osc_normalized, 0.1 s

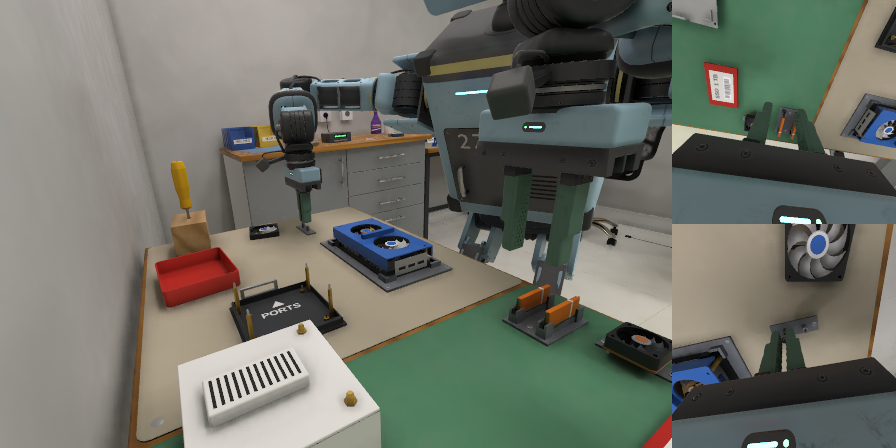R 408 -341 41, 1 0 -100, -35 -94 0, 8. L 578 176 146, 0 -1 -100, -35 -94 1, 33. Base. Camera 912 239 274, -69 -65 -32, -67 74 -6

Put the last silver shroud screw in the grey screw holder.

[0.003, -0.001, -0.019, 0.000, 0.000, 0.000, 1.00, 0.000, 0.000, 0.000, 0.000, 0.000, 0.000, 0.40, 0.000, 0.000, 0.000]
